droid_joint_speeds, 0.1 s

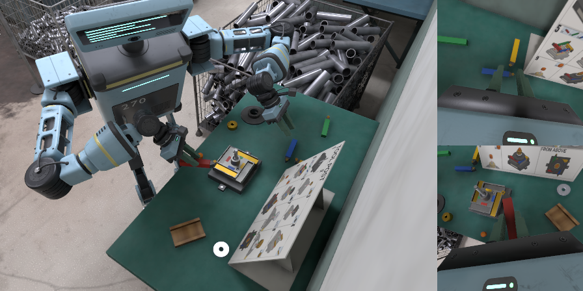R joints 105 27 -75 123 -118 73 42, 445 33 177, 38 52 -77, 81 -58 0, 20. L joints 115 77 -91 133 -130 87 88, 475 402 149, 55 33 -77, 52 -86 1, 28. Torso joints 426. Base. Camera 1042 -206 1003, -56 31 -76, 49 87 -1

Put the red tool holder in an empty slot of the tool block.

[0.00, -0.21, -0.01, -0.27, 0.37, -0.20, -0.72, 1.00, 0.00, 0.00, 0.00, 0.00, 0.00, 0.00, 0.00, 0.75, 0.000, 0.000, 0.000, 0.00]
